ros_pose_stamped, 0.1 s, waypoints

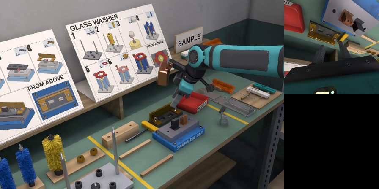R 759 -9 125, 43 17 -89, -63 76 -16, 43. Camera 19 713 749, 69 -53 -50, -62 -78 -4
pose: {position: {x: 0.7589, y: -0.0094, z: 0.1254}, orientation: {x: -0.346, y: 0.908, z: 0.004, w: 0.236}}
gripper: {position: 0.0428}

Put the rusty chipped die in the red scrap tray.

pose: {position: {x: 0.7206, y: -0.0064, z: 0.1216}, orientation: {x: -0.215, y: 0.930, z: 0.006, w: 0.299}}
gripper: {position: 0.0378}
